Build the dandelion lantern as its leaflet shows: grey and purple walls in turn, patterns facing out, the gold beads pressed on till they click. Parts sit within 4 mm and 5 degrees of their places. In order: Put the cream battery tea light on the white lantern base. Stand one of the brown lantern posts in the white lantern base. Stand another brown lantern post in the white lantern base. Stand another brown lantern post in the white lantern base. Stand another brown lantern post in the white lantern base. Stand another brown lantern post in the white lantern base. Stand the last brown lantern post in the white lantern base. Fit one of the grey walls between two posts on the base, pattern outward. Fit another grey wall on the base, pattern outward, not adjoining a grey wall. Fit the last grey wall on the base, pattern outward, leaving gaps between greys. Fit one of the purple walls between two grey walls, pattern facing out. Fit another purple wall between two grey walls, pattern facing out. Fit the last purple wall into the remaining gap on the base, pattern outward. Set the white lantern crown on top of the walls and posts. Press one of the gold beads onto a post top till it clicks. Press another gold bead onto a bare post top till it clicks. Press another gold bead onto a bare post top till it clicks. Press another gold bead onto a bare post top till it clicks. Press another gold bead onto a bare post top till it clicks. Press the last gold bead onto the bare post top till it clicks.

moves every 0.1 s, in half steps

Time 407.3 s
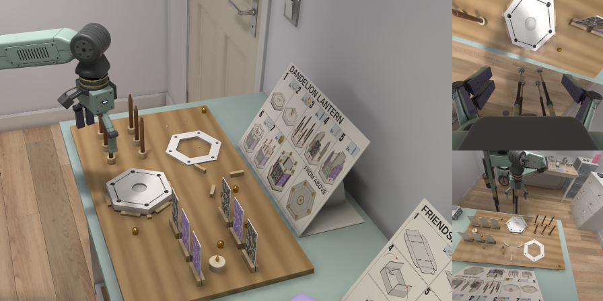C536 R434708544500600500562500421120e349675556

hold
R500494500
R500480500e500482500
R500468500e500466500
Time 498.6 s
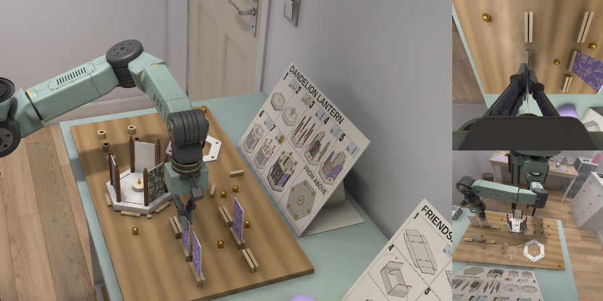C536 R488734505500600500593500536002e448681586

hold
hold
hold
R500496498
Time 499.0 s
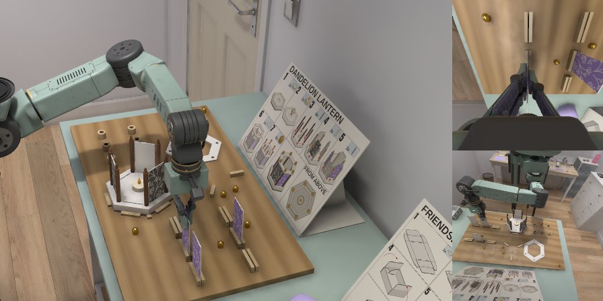C536 R488734506500600500593500536001e448681586

R500478498
R498456500
R495432505500496500500
R491418511500492500500
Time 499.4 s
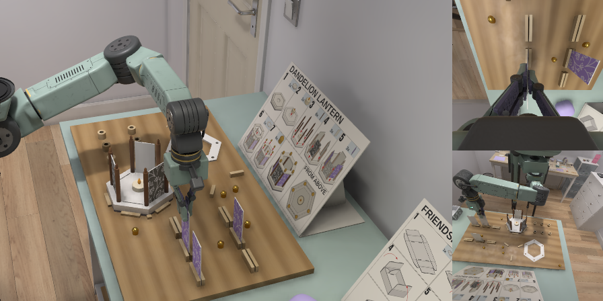C536 R487725506500600500593500537001e446677586

R477412523502480500500
R463416538502468502500
R451426550500458502500e462472544
R444436559500452500500e461488554
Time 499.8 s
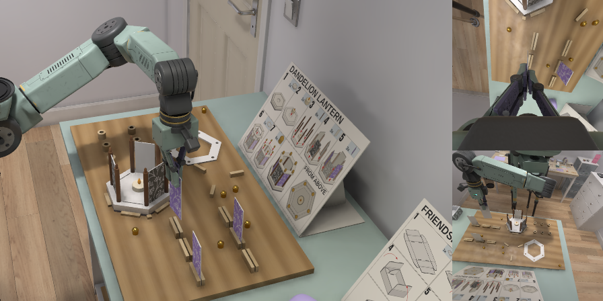C536 R481709512500600500585500553001e439668591

R439450565500448502500e448480558
R435458566500444502500e434468558
R431466568500442502500e438484561
R430474572502440502500e442502563
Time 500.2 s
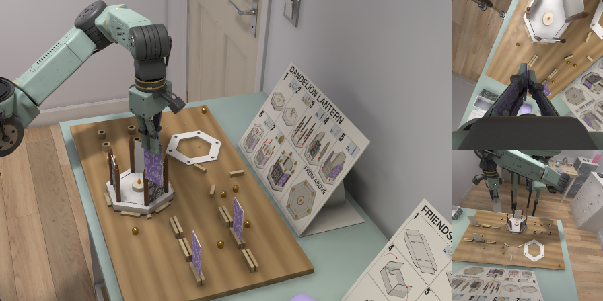C536 R468698526501600499558500582001e426663605

R430488574502438502500e431502564
R435506568500442502500
R456546545500462502500
R484584518500486502500
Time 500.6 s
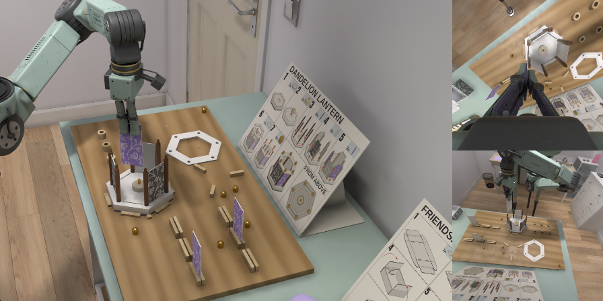C536 R453699541501600500517500599001e412665618

R500604504
R500600500
R498582500
R500562500
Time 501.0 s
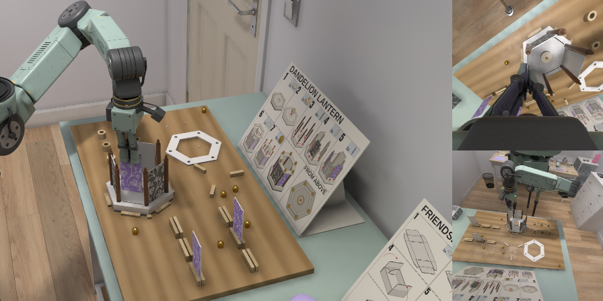C536 R452720542500600500516500599001e412672622

R500542500
R500526500
R500512500
hold
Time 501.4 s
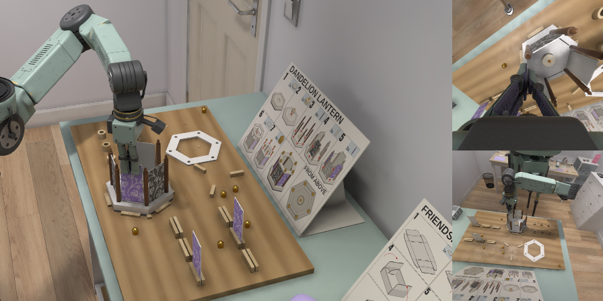C536 R453727542500600500516500599001e413675623

hold
R500502500
R500506500
R500510500
R500510500
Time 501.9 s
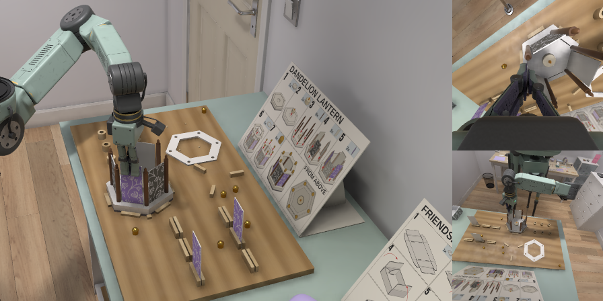C536 R452728542500600500516500599001e413675623

hold
hold
hold
R500510500
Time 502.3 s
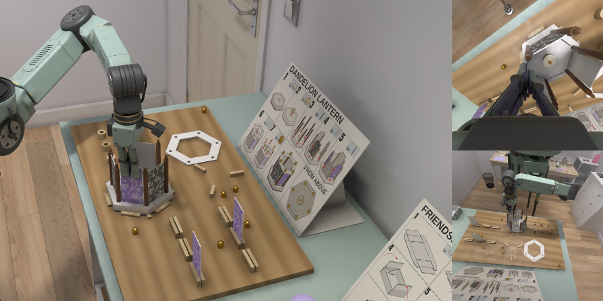C536 R452729542501600500516500599001e413675623

R500520500
R500520500e506514503
R500514500
hold
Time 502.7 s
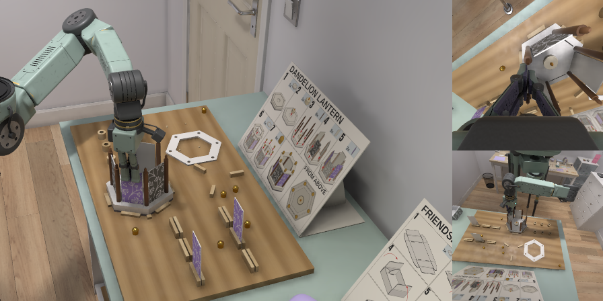C536 R453733542500600500516500599001e414678623

hold
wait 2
R500502500500500500530
hold
hold
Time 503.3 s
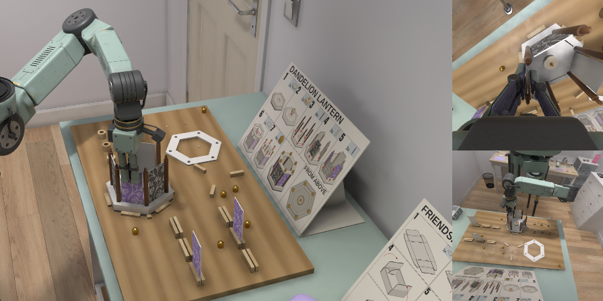C536 R453733542500600500516500599008e414678623

hold
hold
hold
hold
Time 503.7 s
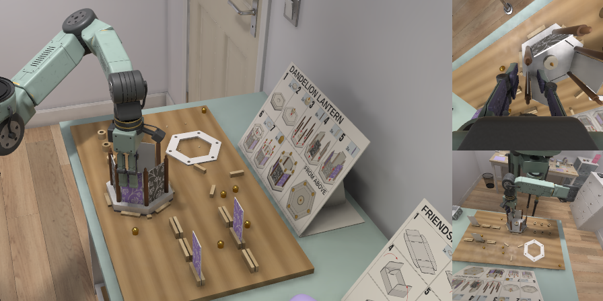C536 R453733542500600500516500599036e414678623

hold
R500484500
R500458500500498500500
R517440494500482500500e506474483
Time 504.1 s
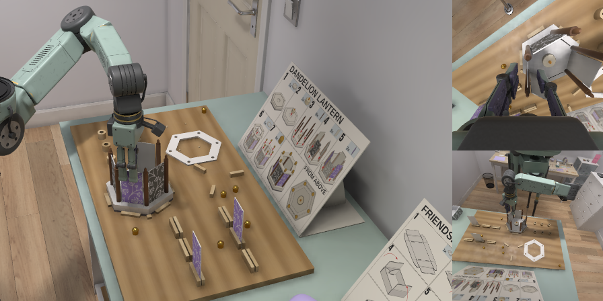C536 R453727542501600500513500599036e413676623

R545438481500456500500e532480468
R566448472500438500500e550484456
R577462467500426500500e559490449
R579476468500424500500e551482446
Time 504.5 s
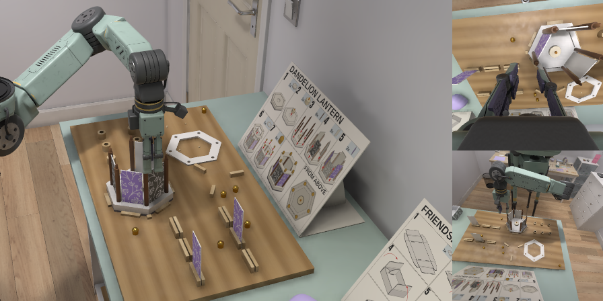C536 R465717536500600500472500596036e422672614

R579484468500424500500e551492448
R581490466500422500500e549496446
R579496468500424498500e547500447
R579496468500424498500e547508445
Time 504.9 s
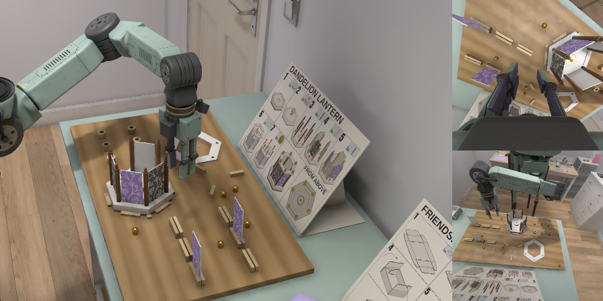C536 R485714528499600500420499560036e433671603

R579500468500424498500e541502443
R579508468500424498500e536494440
R579510468500426498500
R581516468500424498500
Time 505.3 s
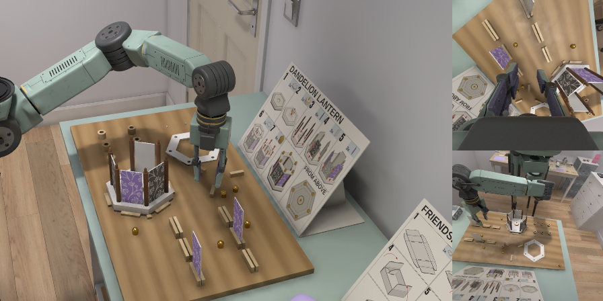C536 R502715521499600500400499507036e442671589

R579524468500424498500
R568534472500434498500
R545540481500456498500
R523534491500476498500
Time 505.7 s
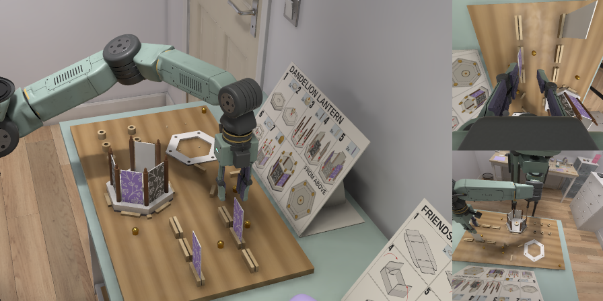C536 R514722516499600500406499466036e448673577

R510516497
hold
hold
hold
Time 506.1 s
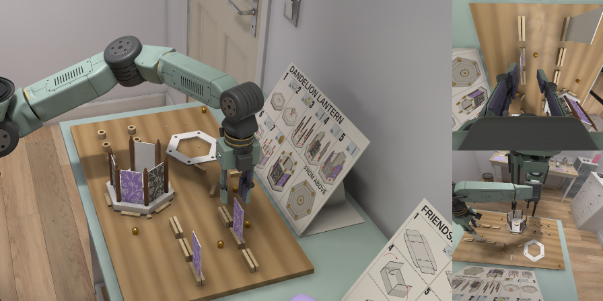C536 R515723516500600500407500464036e449674576

R509510505500500500480
R519520508
R517534506
R510542503
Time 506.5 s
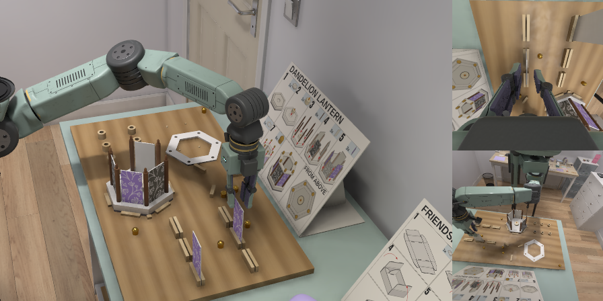C536 R518729517499600500407499464020e450676576

R502540500
R500530500
R500516500
hold
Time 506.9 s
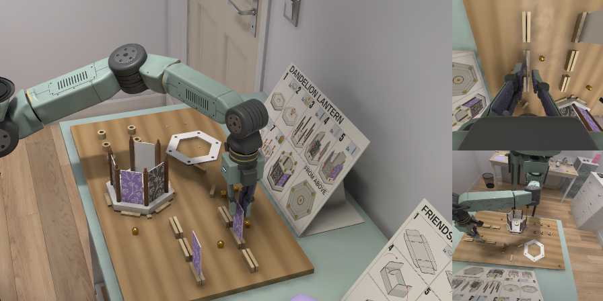C536 R518734517499600500407500464016e451679577

hold
R500500500500500498484
hold
hold
hold
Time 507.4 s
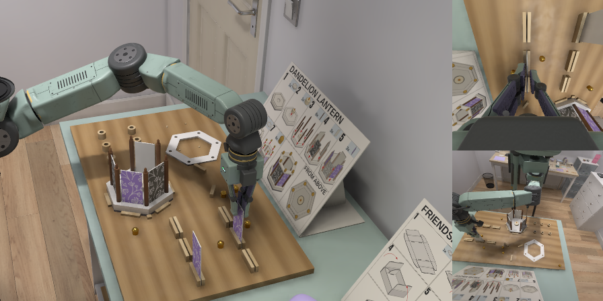C536 R518734517500600500407500464004e451679577

hold
hold
hold
hold
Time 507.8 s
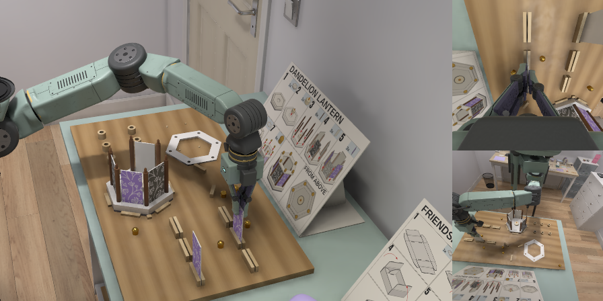C536 R518734517501600500407501464001e451679577

R500496500
R500478500
R498454500500502502500
R493430505500510502500
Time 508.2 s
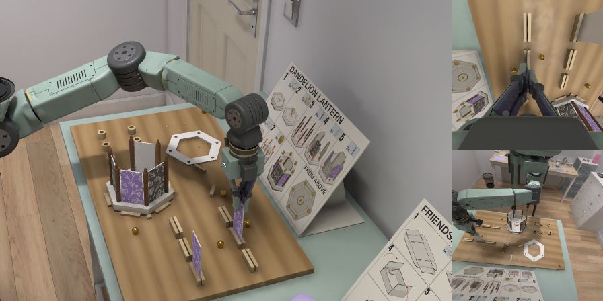C536 R518729517500600500407500464001e450677576

R484416512500524500500
R473420525500548500500
R463434536500568500500
R461446539500578500500
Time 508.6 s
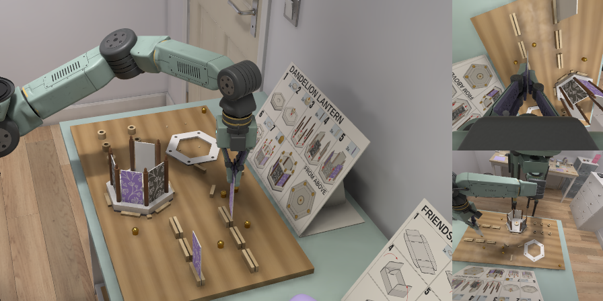C536 R512712522501600500400501498001e445670580

R459458539500578502500e478496544
R459468539502578502500e480502544
R459472539502578502500
R459474539500578502500
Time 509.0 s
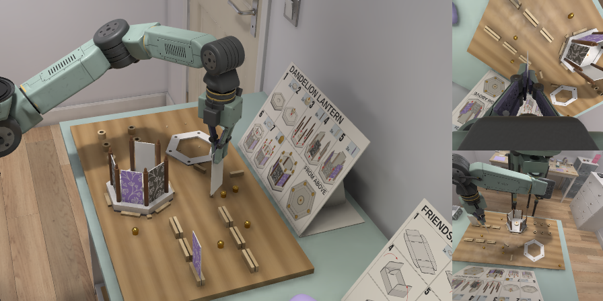C536 R503704531501600500416500554001e440669590

R457476539500580500500
R459480539500578500500
R459482541502578502500
R459484539502580502500
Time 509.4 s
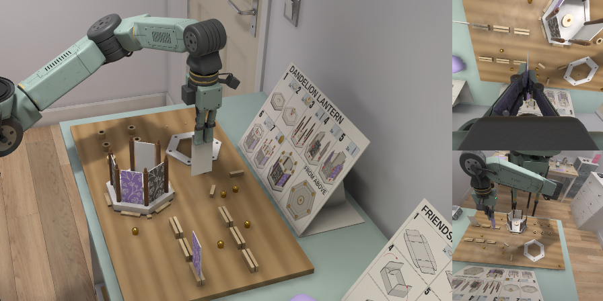C536 R494699540501600500461500592001e435670600

R459484539500580500500e483522538
R457486541500580500500e471508541
R457488541500578502500e465498536
R457490539502580502500e457490535
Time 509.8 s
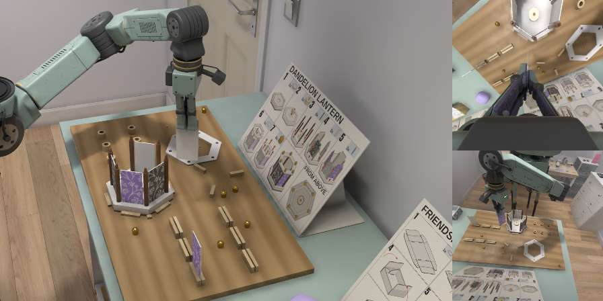C536 R484696549501600500521500598001e428672609

R459492537500578500500e462498533
R459492539500580500500e457496535
R459496539500578502500e458498533
R459502539500580502500e453498534
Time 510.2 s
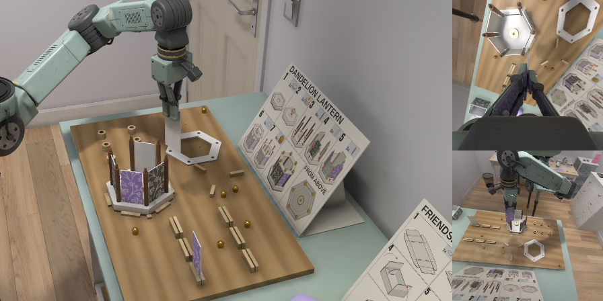C536 R477695556501600499567500574001e419672617

R461514537500574500500e451502534
R475546525500550500500e460508529
R489580511500524500500
R498598504
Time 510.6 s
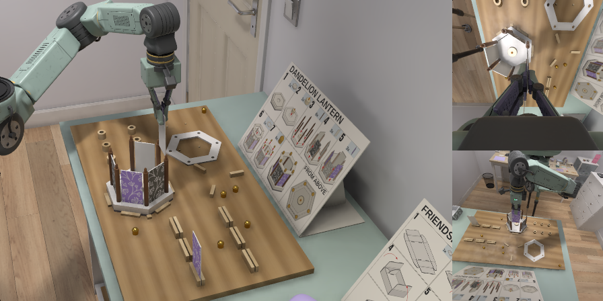C536 R469705563501600499593500537001e410675624

R500600500
R500588500
R500568500
R500544500500500500500
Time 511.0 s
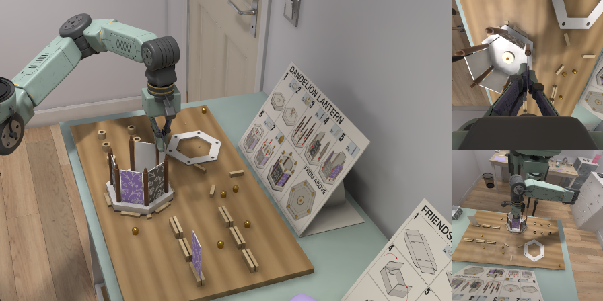C536 R469723563500600499593500536001e410684628

R500526500
R500510500
R500502500
hold
hold
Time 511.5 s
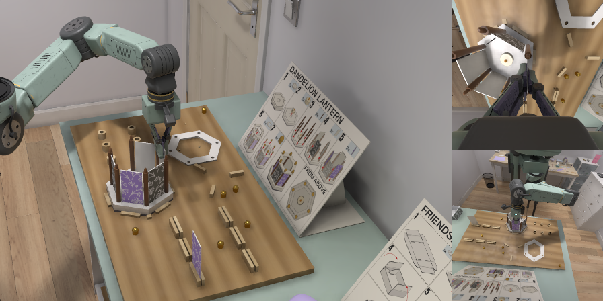C536 R469727563501600499593500536001e410686629

R500504500
R500508502
R500510502
R498508500
